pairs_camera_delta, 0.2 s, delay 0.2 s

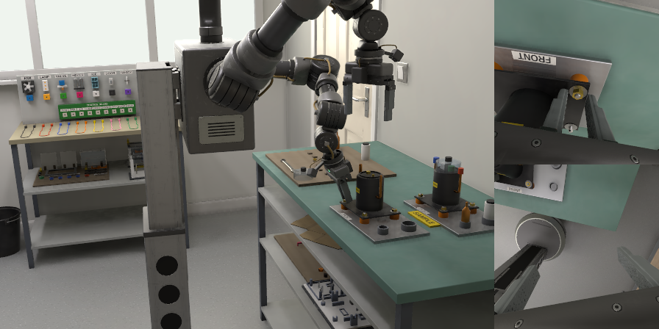R 293 -127 1395, 3 96 28, 64 19 -74, 110. L 318 103 1830, 36 87 32, -19 -27 94, 26. Base. Camera 666, -3 -96 -28

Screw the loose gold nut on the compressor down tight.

R: position x=+0 y=+0 z=+1 | L: position x=+0 y=+1 z=+0 rotation rx=+0.6 ry=+26.2 rz=+7.7 grip=-17 | base forward=+0 left=+0 turn_left=+0.0
